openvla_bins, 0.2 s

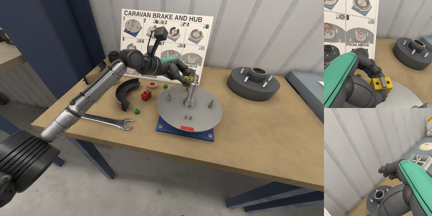R 316 -212 195, -19 -28 94, 96 -25 12, 96, tips 15 -12 123, 21 106 124, 4 106 125, -13 107 122, -28 104 102. L 98 -105 467, 76 57 30, -26 70 -67, 18, tips 15 -30 124, 24 -63 125, 7 -63 125, -10 -40 59, -21 -40 53. Base. Head -8 32. Camera 380, 4 -69 -73

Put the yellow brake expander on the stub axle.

128 128 128 128 128 128 255 128 128 128 128 128 128 128 128 128 128 128 128 128 128 128 133 129 126 127 122 120 10 128 128 128 128 128 128 128 128 128 128 128 128 128 127 127 128 128 128 128 128
